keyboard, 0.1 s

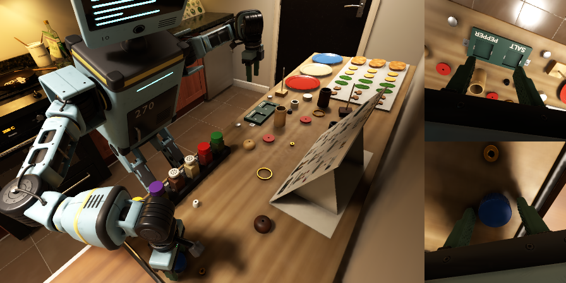R -159 621 262, 1 100 0, -16 0 -99, 64. L 135 438 962, 1 100 -1, 56 0 83, 58. Base. Camera 1479, -7 64 77, 99 10 0

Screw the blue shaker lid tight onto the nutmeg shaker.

R> f1 x29
